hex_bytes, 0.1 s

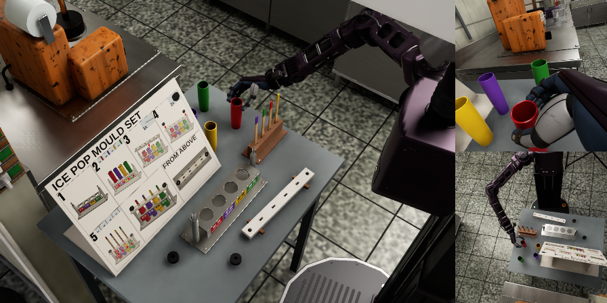R 35 1115 1028, -54 60 -60, -75 0 67, 41, tips 13 13 104, 18 67 105, 3 66 105, -10 67 102, -23 67 92. Base. Camera 1220, 0 80 60, 100 -1 0

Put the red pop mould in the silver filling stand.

7F77FF80380080080094D80181D8018007E78008007E78008007E88008007E3800800800800
